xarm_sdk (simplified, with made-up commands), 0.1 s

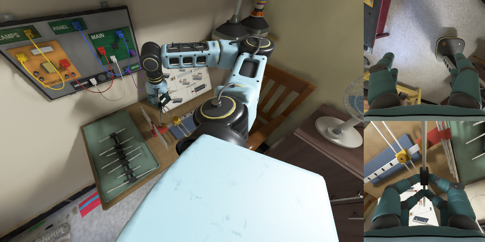R 351 -425 1007, 9 -13 -99, 85 52 1, 9, tips 19 -13 129, 19 13 130, -19 5 130, -19 -4 130. L 304 439 1112, 0 0 -100, 0 -100 0, 112, tips 19 66 131, 19 -66 131, -19 -66 131, -19 66 131. Base. Head -66 52. Camera 82 -69 1416, 25 -56 -79, -91 -41 0
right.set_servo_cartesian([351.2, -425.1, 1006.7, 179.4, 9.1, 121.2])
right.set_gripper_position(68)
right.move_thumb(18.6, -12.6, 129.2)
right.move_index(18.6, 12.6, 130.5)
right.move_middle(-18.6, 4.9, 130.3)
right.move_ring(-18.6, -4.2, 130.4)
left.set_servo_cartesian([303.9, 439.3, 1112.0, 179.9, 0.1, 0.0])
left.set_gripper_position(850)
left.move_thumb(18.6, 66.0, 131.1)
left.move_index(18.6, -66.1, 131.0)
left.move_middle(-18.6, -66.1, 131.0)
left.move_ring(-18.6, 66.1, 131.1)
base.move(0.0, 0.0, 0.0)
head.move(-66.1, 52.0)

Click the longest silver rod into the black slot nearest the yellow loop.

right.set_servo_cartesian([301.1, -469.7, 979.4, 179.8, 10.5, 137.3])
right.set_gripper_position(0)
right.move_thumb(18.6, 14.4, 113.3)
right.move_index(18.6, -29.3, 97.5)
right.move_middle(-18.6, -34.1, 95.9)
right.move_ring(-18.6, 35.0, 94.9)
left.set_servo_cartesian([304.0, 439.4, 1112.0, 179.9, 0.0, -0.1])
base.move(0.1, 0.1, 0.0)
